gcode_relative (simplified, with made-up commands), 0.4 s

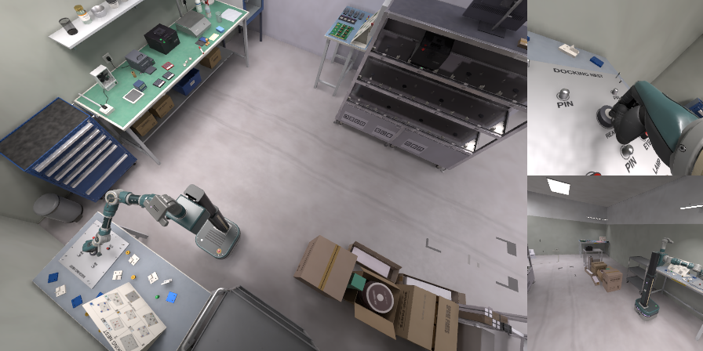R 590 -560 891, 31 -17 -93, 65 -68 34, 0, tips 21 44 80, 17 48 125, 6 44 75, -10 40 66, -23 38 60. Base. Camera 92 603 2585, -36 -21 -91, -51 86 1

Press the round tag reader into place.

G91 G1 X3.4 Y-1.7 Z42.6 A0.1 B0.1 C0.0 S0.0
